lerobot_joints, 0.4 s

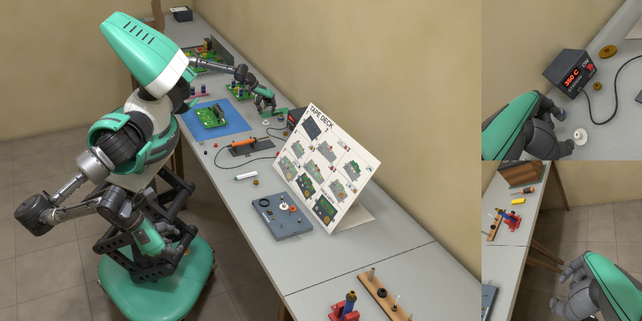R joints 139 128 -100 128 94 -84 80, 362 -421 201, 32 73 -61, 54 -66 -52, 15, tips 15 26 124, 15 68 125, 7 44 74, -10 41 66, -22 39 59. L joints 102 130 -99 125 67 -45 26, 338 551 68, 6 3 -100, -92 -38 -7, 20, tips 14 -22 125, 15 -71 125, 7 -43 74, -10 -40 66, -22 -39 60. Torso joints 191. Base. Camera 782 -1163 1096, -25 76 -60, 95 32 2
{"right_j1.pos": 138.9, "right_j2.pos": 127.6, "right_j3.pos": -100.3, "right_j4.pos": 127.8, "right_j5.pos": 94.3, "right_j6.pos": -83.8, "right_j7.pos": 79.9, "right_grip.pos": 16, "right_thumb_x.pos": 15.5, "right_thumb_y.pos": 25.8, "right_thumb_z.pos": 124.1, "right_index_x.pos": 15.2, "right_index_y.pos": 68.1, "right_index_z.pos": 125.2, "right_middle_x.pos": 6.7, "right_middle_y.pos": 43.6, "right_middle_z.pos": 74.2, "right_ring_x.pos": -9.8, "right_ring_y.pos": 40.5, "right_ring_z.pos": 65.6, "right_little_x.pos": -21.8, "right_little_y.pos": 39.1, "right_little_z.pos": 59.1, "left_j1.pos": 102.1, "left_j2.pos": 129.6, "left_j3.pos": -99.4, "left_j4.pos": 124.9, "left_j5.pos": 67.5, "left_j6.pos": -45.2, "left_j7.pos": 25.7, "left_grip.pos": 20, "left_thumb_x.pos": 14.4, "left_thumb_y.pos": -22.4, "left_thumb_z.pos": 124.7, "left_index_x.pos": 15.0, "left_index_y.pos": -71.2, "left_index_z.pos": 125.4, "left_middle_x.pos": 6.6, "left_middle_y.pos": -42.9, "left_middle_z.pos": 74.2, "left_ring_x.pos": -10.3, "left_ring_y.pos": -39.8, "left_ring_z.pos": 65.7, "left_little_x.pos": -21.7, "left_little_y.pos": -38.6, "left_little_z.pos": 59.6, "t1.pos": 191.0, "forward.pos": 0.0, "left.pos": 0.0, "turn_left.pos": 0.0}

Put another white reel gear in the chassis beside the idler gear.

{"right_j1.pos": 138.9, "right_j2.pos": 127.6, "right_j3.pos": -100.3, "right_j4.pos": 127.8, "right_j5.pos": 94.3, "right_j6.pos": -83.8, "right_j7.pos": 79.9, "right_grip.pos": 16, "right_thumb_x.pos": 15.6, "right_thumb_y.pos": 25.7, "right_thumb_z.pos": 124.2, "right_index_x.pos": 15.2, "right_index_y.pos": 67.9, "right_index_z.pos": 125.1, "right_middle_x.pos": 6.7, "right_middle_y.pos": 43.7, "right_middle_z.pos": 74.5, "right_ring_x.pos": -9.9, "right_ring_y.pos": 40.7, "right_ring_z.pos": 65.3, "right_little_x.pos": -21.6, "right_little_y.pos": 39.1, "right_little_z.pos": 59.2, "left_j1.pos": 101.2, "left_j2.pos": 128.1, "left_j3.pos": -106.0, "left_j4.pos": 123.8, "left_j5.pos": 60.7, "left_j6.pos": -39.4, "left_j7.pos": 30.2, "left_grip.pos": 20, "left_thumb_x.pos": 14.5, "left_thumb_y.pos": -22.5, "left_thumb_z.pos": 124.7, "left_index_x.pos": 15.3, "left_index_y.pos": -71.1, "left_index_z.pos": 125.9, "left_middle_x.pos": 6.5, "left_middle_y.pos": -43.0, "left_middle_z.pos": 74.4, "left_ring_x.pos": -10.4, "left_ring_y.pos": -39.9, "left_ring_z.pos": 64.9, "left_little_x.pos": -21.4, "left_little_y.pos": -38.6, "left_little_z.pos": 59.6, "t1.pos": 191.0, "forward.pos": 0.1, "left.pos": 0.0, "turn_left.pos": 0.0}
